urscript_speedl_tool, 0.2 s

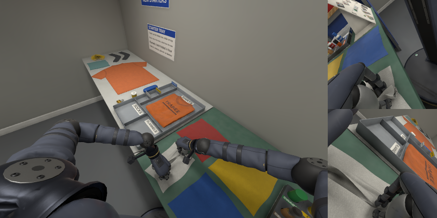R 100 679 336, -2 100 2, -67 -3 74, 7, tips 15 26 124, 21 44 124, 3 51 125, -13 47 121, -27 49 110. L -19 680 204, 2 100 -2, -67 3 74, 11, tips 15 -29 124, 21 -53 125, 4 -57 125, -12 -49 121, -28 -51 109. Base. Head 24 44. Camera 695, 0 69 72, 100 0 0

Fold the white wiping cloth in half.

speedl(in_tool([0.000, 0.000, 0.000, 0.00, 0.00, 0.00]), a=5) # right
rq_move(241) # right
set_thumb([0.000, 0.000, 0.000]) # right
set_index([0.000, 0.000, 0.000]) # right
set_middle([0.000, 0.000, 0.000]) # right
set_ring([0.000, 0.000, 0.000]) # right
set_little([0.000, 0.000, 0.000]) # right
speedl(in_tool([0.000, 0.002, -0.003, 0.00, 0.00, 0.00]), a=5) # left
rq_move(234) # left
set_thumb([0.000, 0.000, 0.000]) # left
set_index([0.000, 0.005, 0.001]) # left
set_middle([0.000, 0.007, 0.000]) # left
set_ring([0.000, 0.007, 0.002]) # left
set_little([0.000, 0.005, 0.000]) # left
set_base([0.000, 0.000, 0.00])
set_head([0.00, 0.00])
